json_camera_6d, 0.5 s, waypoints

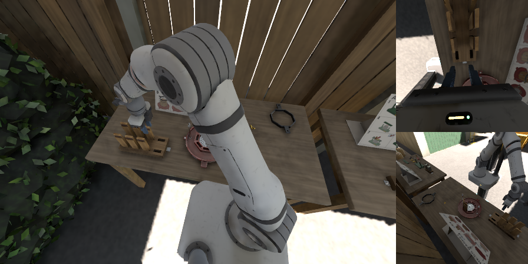R -235 -19 694, 0 55 84, 18 -82 54, 32. Base. Camera 784, 0 -55 -83
{"arm": {"position": [-0.235, -0.019, 0.694], "rotation": [-0.983, -0.154, 0.102, 0.185, -0.822, 0.539], "gripper": 0.032}, "base": [0.000, 0.000, 0.000]}

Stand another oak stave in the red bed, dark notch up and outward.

{"arm": {"position": [-0.287, 0.037, 0.748], "rotation": [-0.983, -0.158, 0.096, 0.184, -0.821, 0.540], "gripper": 0.032}, "base": [0.000, 0.000, 0.000]}
